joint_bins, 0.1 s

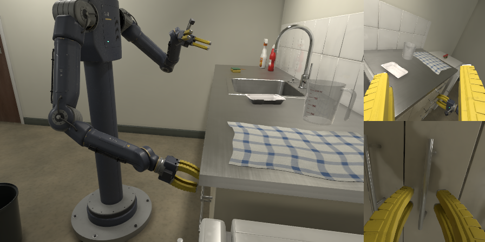R joints 2 28 -11 73 -137 1 -105, 630 -435 44, 94 4 -33, 33 1 94, 39. L joints 35 38 -34 137 50 -55 -116, 553 70 554, 68 -73 -7, -65 -65 40, 110. Camera 699 -1206 586, -17 92 -35, 98 19 2

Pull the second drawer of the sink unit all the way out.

133 127 126 122 129 127 128 0 128 128 128 128 128 128 128 255
